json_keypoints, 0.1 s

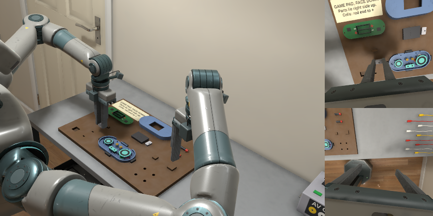R 443 -366 278, 0 0 -100, 0 -100 0, 128. L 488 224 60, 0 0 -100, 18 -98 0, 25. Base. Camera -91 -901 945, 52 66 -54, 81 -58 6
{"right": {"points": [443.6, -365.9, 398.1, 443.3, -292.0, 278.1, 443.3, -440.0, 278.2]}, "left": {"points": [488.9, 223.7, 180.3, 492.4, 201.2, 60.3, 484.2, 245.9, 60.2]}, "base": [0.0, 0.0, 0.000]}

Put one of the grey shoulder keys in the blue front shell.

{"right": {"points": [443.5, -366.8, 397.7, 443.2, -292.8, 277.7, 443.2, -440.8, 277.7]}, "left": {"points": [506.6, 150.7, 180.4, 510.1, 129.1, 60.5, 502.4, 171.0, 60.3]}, "base": [0.0, 0.1, 0.000]}
